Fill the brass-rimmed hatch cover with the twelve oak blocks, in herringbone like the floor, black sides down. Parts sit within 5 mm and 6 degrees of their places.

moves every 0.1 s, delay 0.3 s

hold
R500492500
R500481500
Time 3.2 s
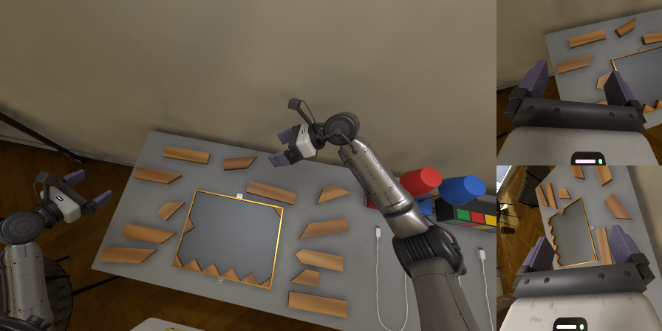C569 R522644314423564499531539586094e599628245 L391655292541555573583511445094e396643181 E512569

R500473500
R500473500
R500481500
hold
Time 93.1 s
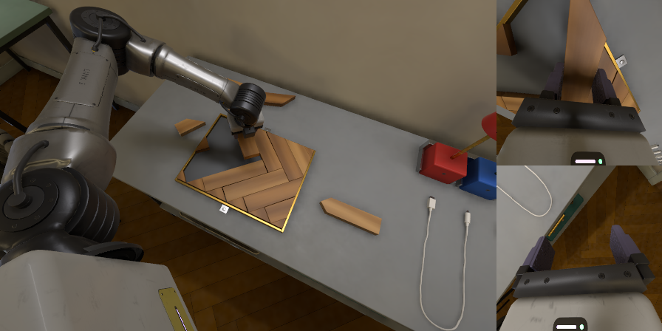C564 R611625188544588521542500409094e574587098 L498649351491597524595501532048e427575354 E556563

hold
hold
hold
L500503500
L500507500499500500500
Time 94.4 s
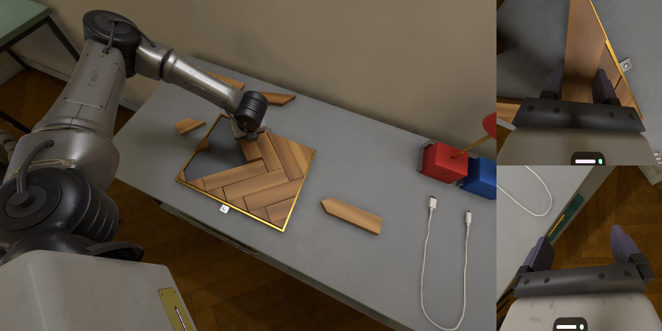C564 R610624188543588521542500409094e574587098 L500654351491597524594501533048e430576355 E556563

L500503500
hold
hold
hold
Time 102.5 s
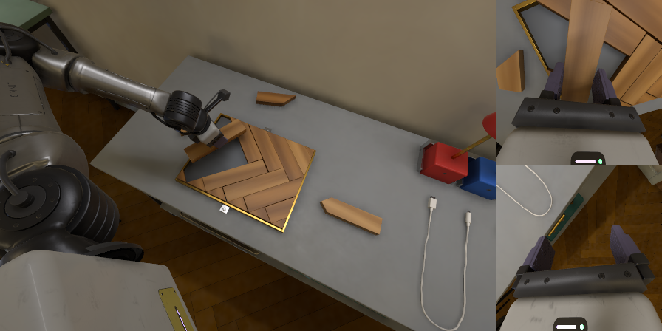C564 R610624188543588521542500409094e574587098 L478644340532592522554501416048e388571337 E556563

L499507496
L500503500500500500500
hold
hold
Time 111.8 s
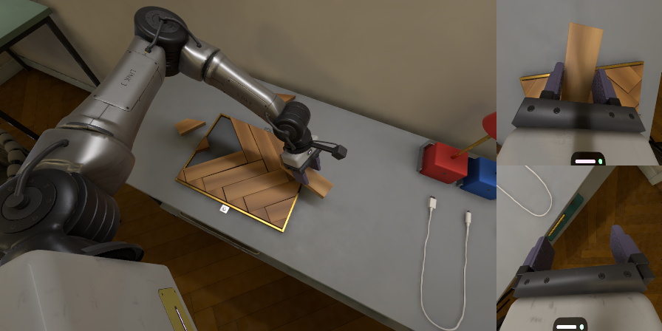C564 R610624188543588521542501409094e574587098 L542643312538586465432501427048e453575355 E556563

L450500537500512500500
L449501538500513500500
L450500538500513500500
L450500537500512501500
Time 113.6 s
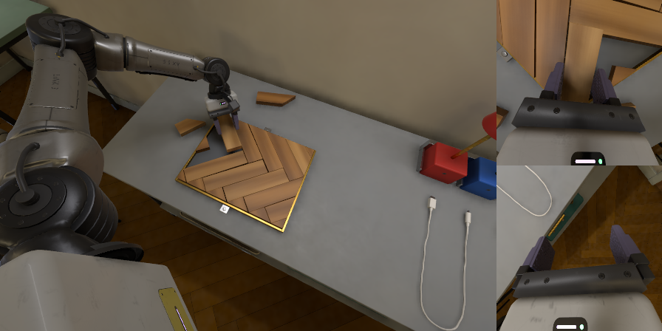C564 R610625188543588521542500409094e574587098 L485650354517586452406500467048e409574349 E556563

L500508500
L502505499e504498502
L503503497
L503501498
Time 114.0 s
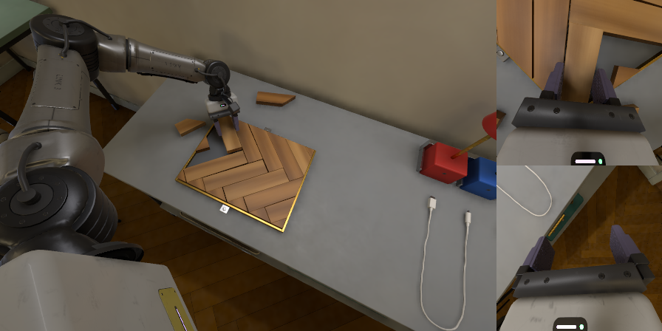C564 R610625188543588521542500409094e574587098 L485652354517586452406500467048e410575349 E556563

L501503499
L500503500
L500504500
hold
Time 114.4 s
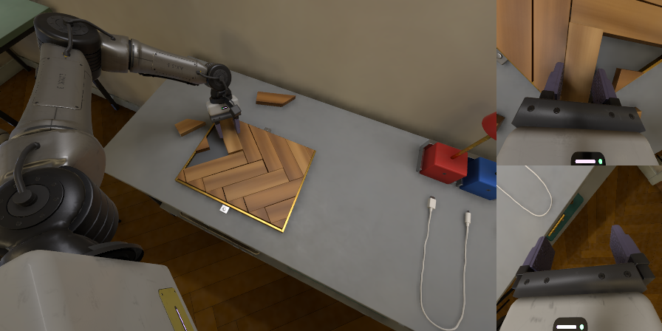C564 R610625188543588521542500409094e574587098 L486654353517586452406500467048e411575350 E556563

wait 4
L500501499500500500518
hold
hold
hold
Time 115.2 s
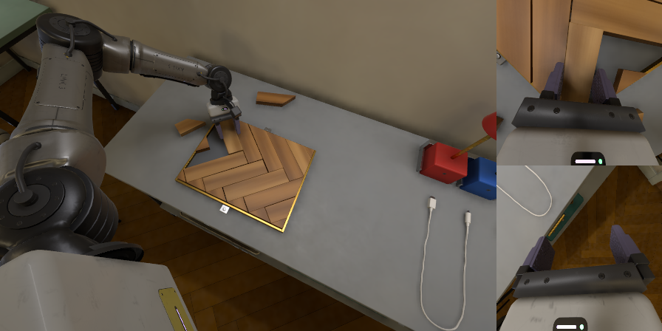C564 R610625188543588521542500409094e574587098 L486655353517586452406500466048e412575350 E556563

hold
hold
L501494500
L501483501
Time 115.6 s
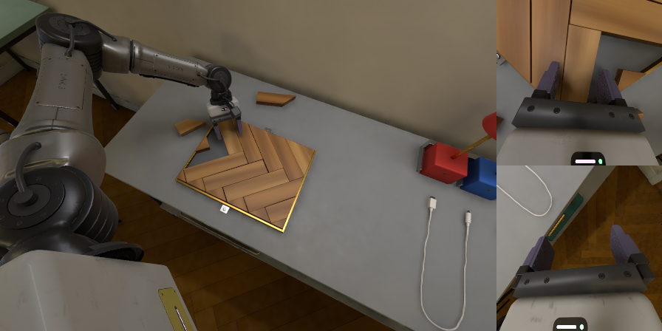C564 R610625188543588521542500409094e574587098 L486655353517586452406500466065e412575350 E556563

L506472508500495500500
L516467519500487500500
L526473529500479500500
L534485538500474500500
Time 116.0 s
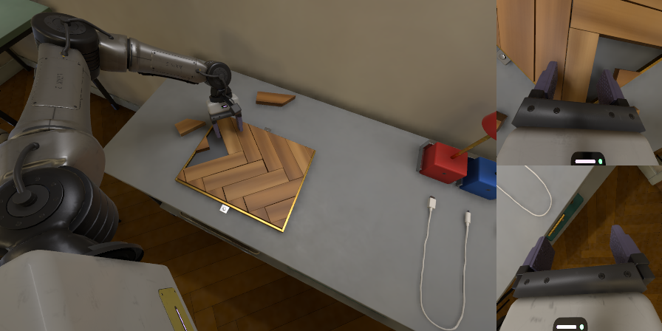C564 R610625188543588521542500409094e574587098 L486651353517586453406500466066e410574350 E556563

L537496541500471500500
L537500543501469500500e527499509
L537501544501469500500
L537500545501469500500
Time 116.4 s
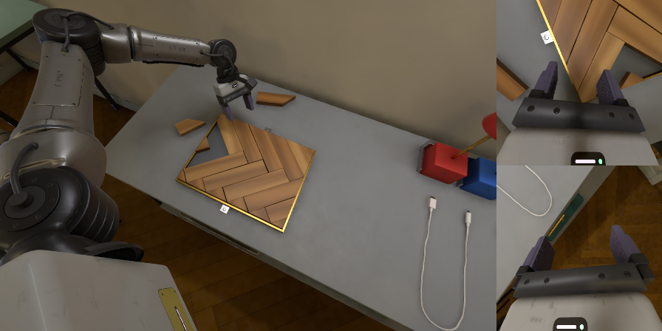C564 R610625188543588521542500409094e574587098 L497641366531586460421500439066e413573350 E556563

L536502543500469500500
L535504543500469500500
L530510536501474500500
L522518524501483500500
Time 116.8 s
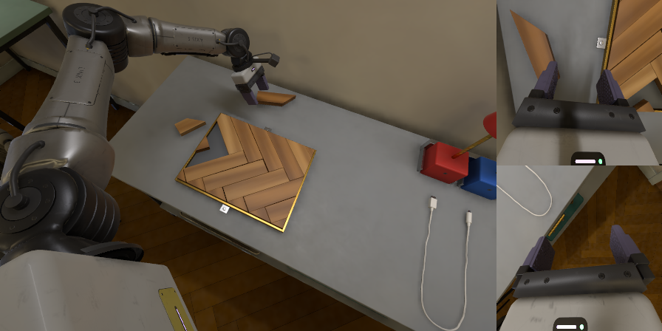C564 R610624188543588521542500409094e574587098 L512641384545587477455500411066e425573354 E556563

L513521512501491500500
L506517504
L502509501
hold
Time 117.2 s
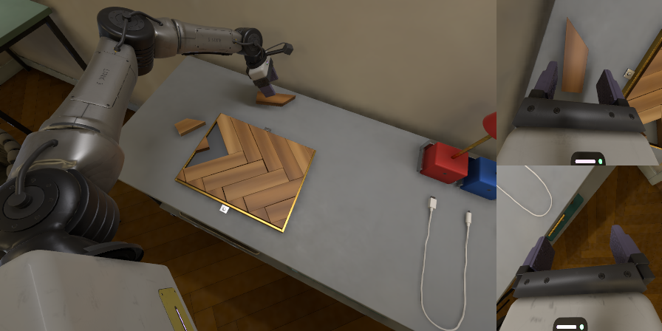C564 R610624188544588521542500409094e574587098 L523646397549587492485500401066e438575355 E556563

hold
L500500499
hold
hold
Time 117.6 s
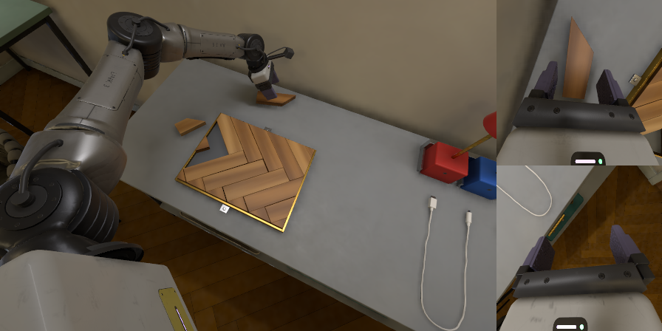C564 R610624188543588521542500409094e574587098 L525649398550587493486500401066e441578355 E556563

hold
L503507500
L506515499
L508519498
L507517499
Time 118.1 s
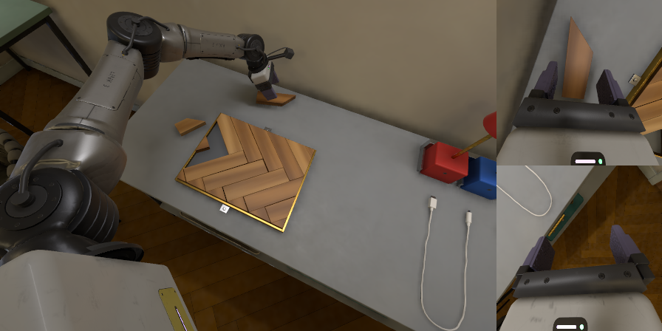C564 R610624188543588521542500409094e574587098 L525649398550587493486500401066e441578355 E556563

L505512499
L503506500
L501502500
L500501500
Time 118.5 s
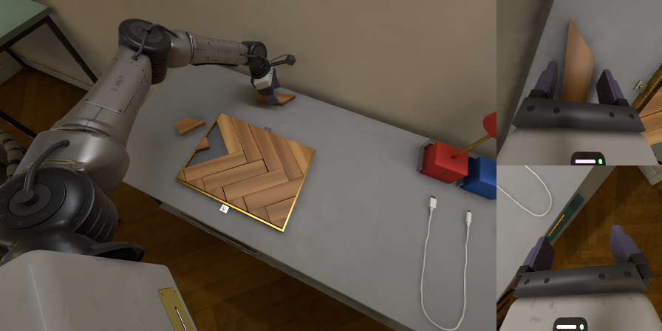C564 R610624188543588521542500409094e574587098 L527656397550587493486500401066e446581355 E556563

hold
hold
hold
L500500500500500500474
hold
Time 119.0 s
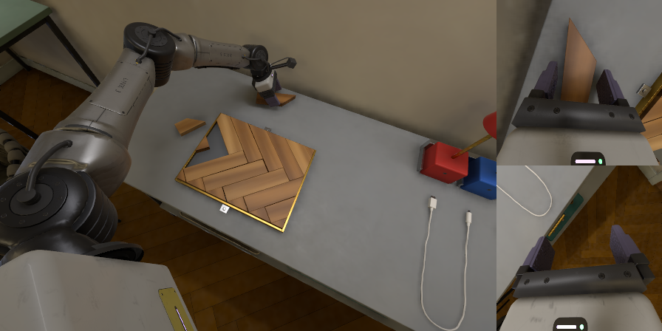C564 R610624188543588521542500409094e574587098 L528657397550587493486500401066e447582355 E556563

hold
hold
hold
hold
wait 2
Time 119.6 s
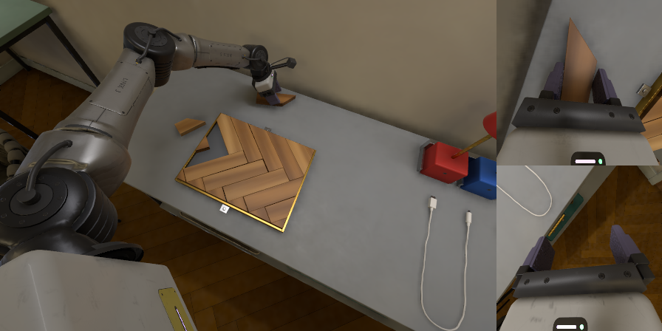C564 R610624188543588521542500409094e574587098 L528657397550587493486500401049e447582355 E556563

L500493500
L500480500500500500490
L497468496500505500500e488481502
L489463489500514500500e481480502
L482471480500522500500e478485501
L477486474500529500500
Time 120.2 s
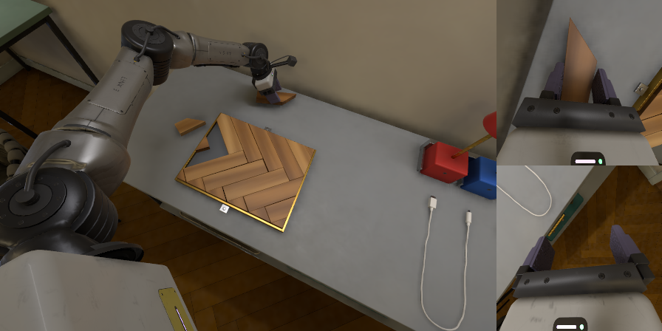C564 R610624188543588521542500409094e574587098 L528654397550587493486500401048e446581355 E556563

L475497471499532500500
L473501470499534501500
L473500471499534500500
L472500472500533500500
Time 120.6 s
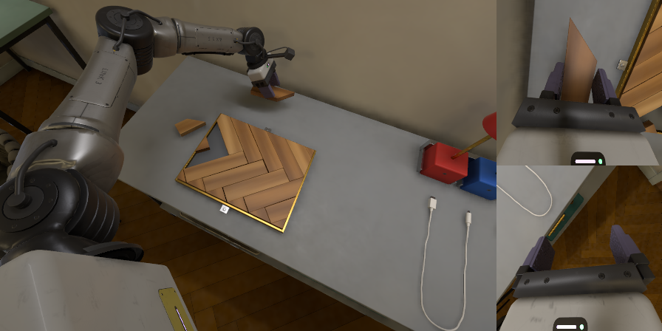C564 R610625188543588521542500409094e574587098 L522643390546587481459501409048e437575355 E556563

L472501472500533500500
L473501471500534500500
L473501471499534501500
L472500473499533501500
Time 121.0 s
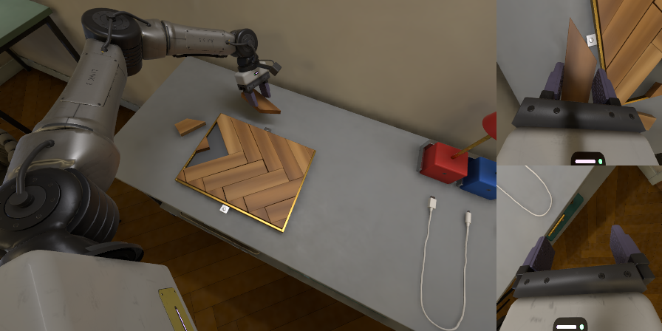C564 R610625188543588521542500409094e574587098 L511643378531587462422501437048e431575355 E556563

L471500473499533500500e491495499
L472500474500534500500
L472500474500534500500
L472501474500534500500
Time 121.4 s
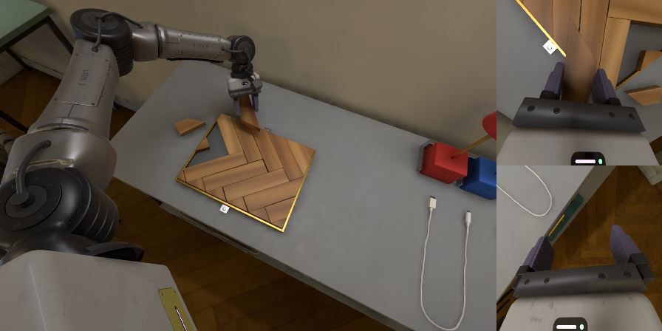C564 R610624188543588521542500409094e574587098 L499643366510587451402500480048e426575354 E556563

L472501474499533501500
L472500475500533501500
L473500476500533500500
L473500476500533500500
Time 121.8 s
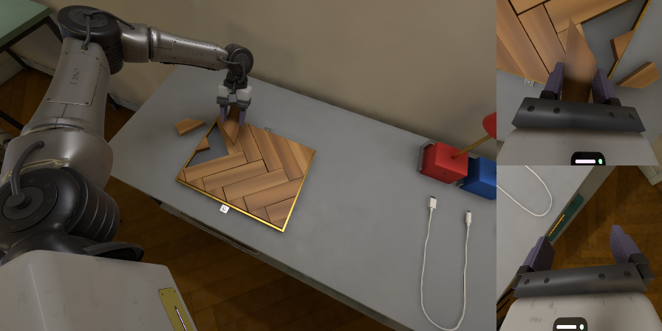C564 R610624188543588521542500409094e574587098 L488643355487587453404501528048e422573353 E556563

L473500476499532501500
L473500476499532501500
L477504479500529500500
L482511484500523500500
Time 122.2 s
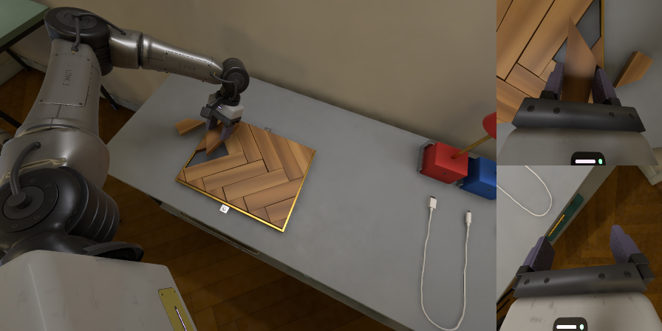C564 R610624188543588521542500409094e574587098 L476644345466587464428500569048e417573352 E556563

L489515490500515500500e500502500
L495513496e504501501
L499507499e503499501
L501503500
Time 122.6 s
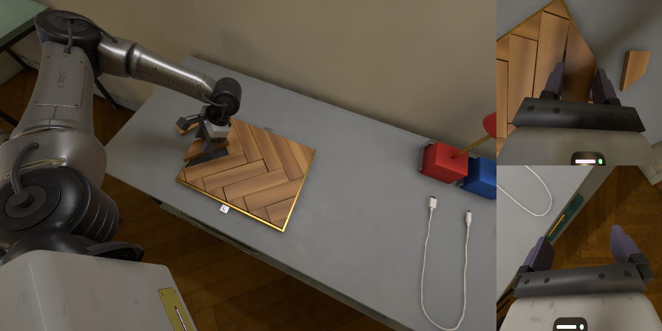C564 R610624188543588521542500409094e574587098 L467646336454587481461500592048e413574350 E556563

L501501500500500500500
L500500500
hold
hold
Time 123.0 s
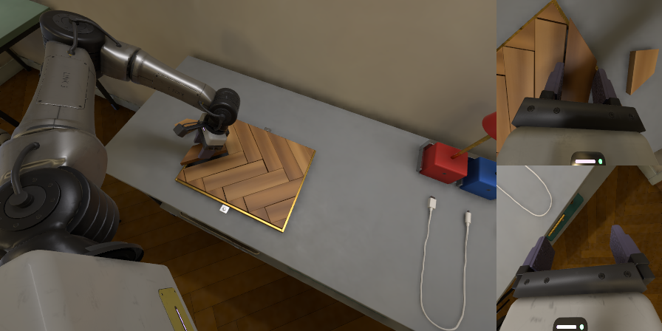C564 R610625188543588521542500409094e574587098 L465650335453587483467500594048e414574351 E556563

hold
L501500500502500501500
L501501499507500502500
L502502498509500502500
L502503497509500502500
